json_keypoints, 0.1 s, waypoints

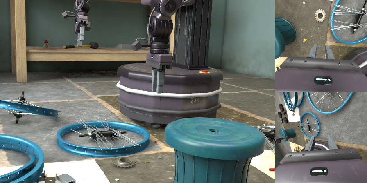R 404 -200 374, 16 52 -84, -3 -85 -53, 42. L 319 486 253, 0 0 -100, -5 -100 0, 28. Camera 858 1514 456, -41 -90 -18, -91 41 4
{"right": {"points": [384.6, -261.7, 474.7, 404.8, -173.1, 390.4, 402.8, -226.1, 357.4]}, "left": {"points": [319.7, 486.1, 372.6, 318.4, 462.5, 252.6, 320.6, 510.1, 252.7]}}

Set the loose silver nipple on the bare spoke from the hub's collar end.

{"right": {"points": [384.3, -261.7, 456.0, 404.5, -173.1, 371.5, 402.5, -226.1, 338.6]}, "left": {"points": [320.0, 485.3, 354.2, 318.7, 461.7, 234.2, 321.0, 509.3, 234.3]}}
